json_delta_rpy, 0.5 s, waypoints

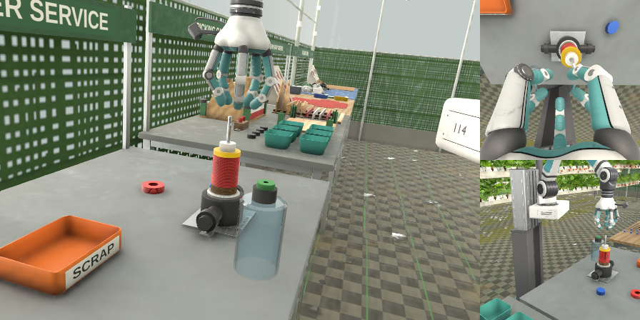R 461 -282 266, 0 1 -100, -98 -22 0, 47, tips 0 -32 146, 30 -10 147, 19 25 147, -19 26 147, -30 -10 146. Base. Camera 545 454 353, -13 -96 -27, -99 11 9

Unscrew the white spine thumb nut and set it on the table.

{"arm": {"position": {"x": 9.4, "y": -35.7, "z": -41.9}, "rotation": {"roll": -0.4, "pitch": 0.1, "yaw": -39.0}, "thumb": {"thumb_x": 0.0, "thumb_y": 0.1, "thumb_z": 0.8}, "index": {"index_x": 0.1, "index_y": -0.1, "index_z": 0.3}, "middle": {"middle_x": 0.3, "middle_y": 0.2, "middle_z": 0.1}, "ring": {"ring_x": -0.3, "ring_y": 0.2, "ring_z": 0.1}, "little": {"little_x": -0.4, "little_y": 0.0, "little_z": 0.1}}, "base": {"forward": -0.6, "left": 0.2, "turn_left": 0.0}}
